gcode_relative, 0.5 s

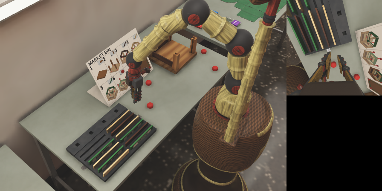R 524 135 959, 1 -1 -100, 91 -42 1, 24. Base. Camera -118 1140 2306, 34 -57 -75, -86 -50 0

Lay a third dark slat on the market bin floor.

G91 G1 X-3.1 Y73.6 Z-33.4 A-0.1 B0.1 C12.8 S23.9
